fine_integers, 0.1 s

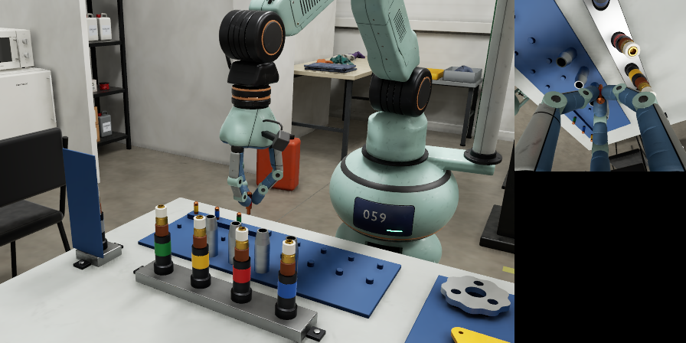R 541 -158 169, -1 0 -100, 37 -93 0, 5, tips 0 -10 146, 9 5 146, -9 5 146. Base. Camera 1252 136 469, -88 -35 -32, -37 93 2
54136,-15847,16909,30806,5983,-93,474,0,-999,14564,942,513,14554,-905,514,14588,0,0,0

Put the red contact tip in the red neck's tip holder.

58584,-14723,18109,30806,5998,6,0,0,-98,14085,-245,-90,13865,378,-110,13796,-13,8,0
